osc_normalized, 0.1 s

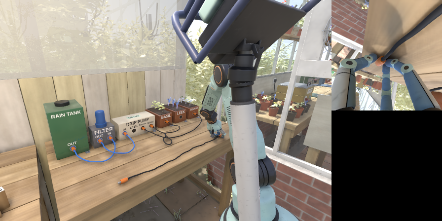R 260 -406 16, -9 -57 -82, 98 -19 2, 15, tips 0 -33 147, 4 3 147, -8 3 148. Base. Camera -129 603 527, 61 -72 -32, -76 -65 1

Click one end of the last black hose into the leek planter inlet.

[0.000, 0.000, 0.000, 0.000, 0.000, 0.000, 0.99, 0.000, 0.000, 0.000, 0.000, 0.000, 0.000, 0.000, 0.000, 0.000, 0.000, 0.000, 0.000]
